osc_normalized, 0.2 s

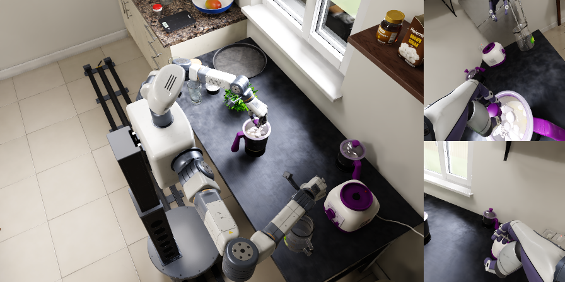R 471 -367 1094, 12 42 -90, 99 5 15, 45, tips 16 20 124, 21 79 125, 4 83 125, -12 84 122, -27 86 109. L 515 64 1000, 3 -7 -100, -44 89 -8, 14, tips 10 -25 123, 23 -54 127, 3 -53 124, -12 -47 122, -28 -49 110. Base. Camera -127 -844 2359, 24 55 -80, 89 -46 -5

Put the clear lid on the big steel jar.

[0.064, 0.241, -0.116, 0.213, -0.030, -0.001, -0.19, -0.003, -0.059, 0.008, 0.000, 0.029, 0.003, 0.000, 0.008, 0.002, 0.000, 0.000, 0.000, 0.000, 0.000, 0.000, 0.008, 0.000, 0.000, 0.001, 0.007, 0.224, 1.00, 0.000, 0.000, 0.000, 0.000, 0.000, 0.000, 0.000, 0.000, 0.000, 0.000, 0.000, 0.000, 0.000, 0.000, 0.000, 0.000, 0.000, 0.000]
